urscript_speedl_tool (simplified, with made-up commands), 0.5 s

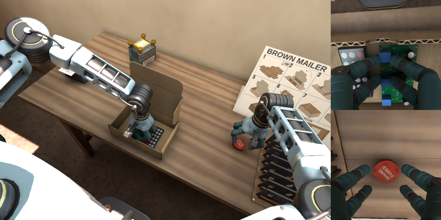R 335 613 319, 0 100 1, -90 0 44, 45, tips 18 -31 131, 19 30 131, -19 30 131, -19 -31 131. L -56 647 356, -1 100 0, -86 0 51, 11, tips 18 12 130, 19 -15 130, -19 -14 130, -19 14 129. Base. Camera 1512, 4 81 59, 100 -5 0

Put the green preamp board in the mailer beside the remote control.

right: speedl(in_tool([0.000, 0.000, 0.000, 0.00, 0.00, 0.00]), a=5)
right: rq_move(153)
right: set_thumb([0.000, 0.000, 0.000])
right: set_index([0.000, 0.000, 0.000])
right: set_middle([0.000, 0.000, 0.000])
right: set_ring([0.000, 0.000, 0.000])
left: speedl(in_tool([-0.001, -0.011, 0.006, 0.00, 0.00, 0.00]), a=5)
left: rq_move(255)
left: set_thumb([0.000, 0.000, 0.000])
left: set_index([0.000, 0.000, 0.000])
left: set_middle([0.000, 0.000, 0.000])
left: set_ring([0.000, 0.000, 0.000])
set_base([0.000, 0.000, 0.000])
